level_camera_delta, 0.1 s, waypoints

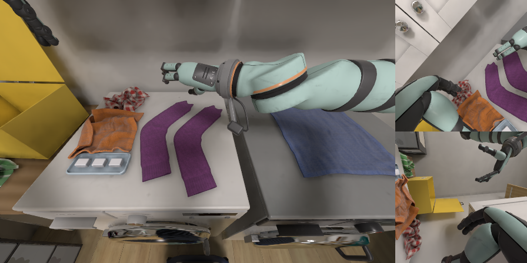R -42 157 294, -43 59 69, -84 -54 -6, 50, tips 12 8 104, 18 70 105, 4 71 105. L -214 47 176, 0 100 0, 0 0 -100, 81, tips 13 10 103, 18 -89 104, 3 -89 105. Base. Head 0 30. Camera 461, 0 74 68, 100 0 0

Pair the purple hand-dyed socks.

R518554495442543507501t500500500i500500500m500500500 L500500500500500500500 B500500500 E498500
